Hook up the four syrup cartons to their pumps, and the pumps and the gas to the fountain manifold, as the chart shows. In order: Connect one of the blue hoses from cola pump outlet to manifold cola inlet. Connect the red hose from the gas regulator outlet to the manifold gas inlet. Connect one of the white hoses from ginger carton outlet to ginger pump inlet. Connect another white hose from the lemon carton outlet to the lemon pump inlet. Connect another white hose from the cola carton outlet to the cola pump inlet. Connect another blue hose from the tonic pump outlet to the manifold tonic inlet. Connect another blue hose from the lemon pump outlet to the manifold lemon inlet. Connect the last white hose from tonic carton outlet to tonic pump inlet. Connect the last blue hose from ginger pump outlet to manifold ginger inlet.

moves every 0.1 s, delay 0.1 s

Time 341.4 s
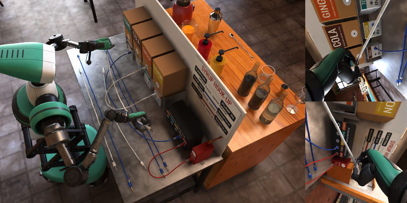C556 R499788400566551445564501577003t519535606i519559608m507546562r489544556l478542551e414790338 L428788560504551586400499505003t518465606i518440608m507455562r490456556l478458550e341794569

hold
hold
hold
hold
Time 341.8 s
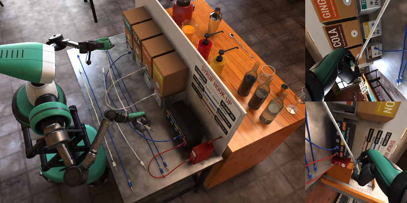C556 R499787400566551445564500577003t519535606i519559608m507546562r489544556l478542551e414790338 L428788560504551586400499505003t518465606i518440608m507455562r490456556l478458550e341794569

R495492516501492501500 L507500495499508500500
R490485532501485502500 L514499489498515501500
R489482538501482503500t501510495i501490495 L517500488497518501500t500490494i502510494m500500501
R490482538501481503500t502512493i502488493 L517501490497519501500t500488493i502512493
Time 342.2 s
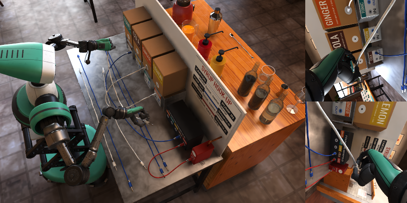C556 R497784407571552453555501584003t519535606i519559608m507546562r489544556l478542551e416786338 L431788558513552584401499516003t518465606i518440608m507455562r490456556l478458550e340794569

R490482538501481503500t501515492i502486492 L516504491497519501500t501486491i503514491
R490483538502482503500t502517490i503485490 L514507493496518500500t501484490i503516490
R491485538502482503500t502519488i501483488 L513512495496518500500t502482488i504517489
R491488539502481503500t503521487i501481487 L512515497497519501500t502480486i504519487
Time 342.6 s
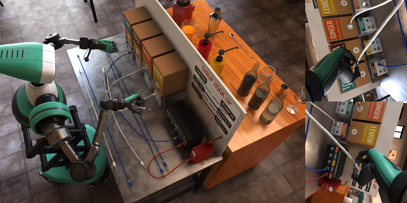C556 R492776426579556477527501596002t518535606i520559608m507546562r489544556l478542551e422784343 L440790553537556574411499545003t518465606i520441608m507455563r490456556l478458550e336792570

R492491540502481503500 L511517498497519501500i503519487
R493495540501481503500t502521486 L511519499497519500500t502478486i504521487
R494499539501481503500 L511520499497519500500
R495503539502481503500 L511520500496519501500
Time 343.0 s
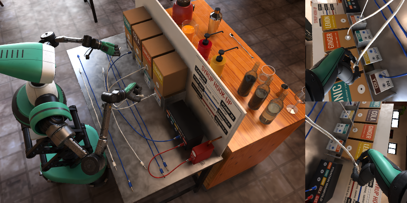C556 R489773444580560500499501600003t519534607i518559607m507546562r489544556l478542551e432790354 L446799552554560559427499568003t518465606i519441608m507455563r490456556l478458550e329790570

R497506540502482503500 L511520500496519501500
R497508541502482503500 L511519500497518501500
R497509541502482502500 L511519500497518500500
R497508538501483502500 L511517500497517500500
